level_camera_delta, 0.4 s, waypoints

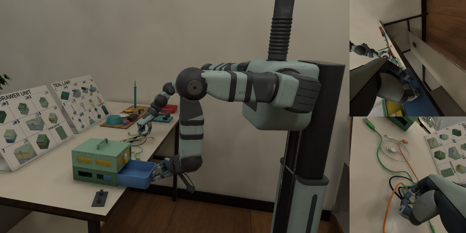R -138 490 1333, 0 100 1, -87 0 -49, 0, tips 15 32 91, 16 44 92, 6 38 53, -9 36 47. L -52 497 922, -78 62 12, -16 -1 -99, 8, tips 13 -23 105, 13 -51 105, 6 -37 56, -9 -36 50. Base. Camera 1323, 1 27 96, 100 -4 0

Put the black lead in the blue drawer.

R497491499500500500501t501508496i502492495m500500500r500500500 L500500500500500500492t500495499i500505499m500500500r500501500 B500500500
